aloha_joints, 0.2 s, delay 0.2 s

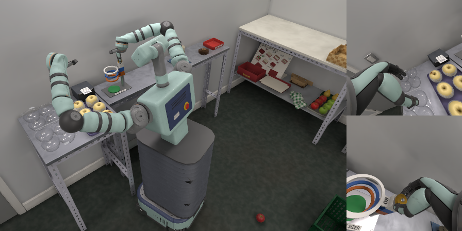R joints 128 64 -104 105 -129 98 -110, 560 -195 1060, 0 0 -100, 83 -56 0, 23, tips 16 22 104, 17 58 105, 3 57 104. L joints -41 121 87 100 133 -92 68, 468 304 1201, 0 -17 -99, -100 0 0, 58, tips 12 -4 104, 18 -75 105, 3 -75 106. Torso joints 195. Base. Camera -575 878 1947, 40 -62 -67, -83 -56 1
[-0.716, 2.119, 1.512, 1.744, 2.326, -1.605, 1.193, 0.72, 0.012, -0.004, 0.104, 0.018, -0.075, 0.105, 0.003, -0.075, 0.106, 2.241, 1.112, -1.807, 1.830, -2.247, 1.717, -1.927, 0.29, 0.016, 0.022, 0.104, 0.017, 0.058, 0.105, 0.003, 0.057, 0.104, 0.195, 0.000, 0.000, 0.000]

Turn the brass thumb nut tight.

[-0.711, 2.112, 1.514, 1.753, 2.328, -1.610, 1.200, 0.72, 0.013, -0.004, 0.104, 0.018, -0.074, 0.105, 0.003, -0.074, 0.105, 2.276, 1.028, -1.844, 1.769, -2.240, 1.889, -1.780, 0.10, 0.014, 0.050, 0.092, 0.017, 0.038, 0.098, 0.003, 0.048, 0.101, 0.195, 0.000, 0.000, 0.000]
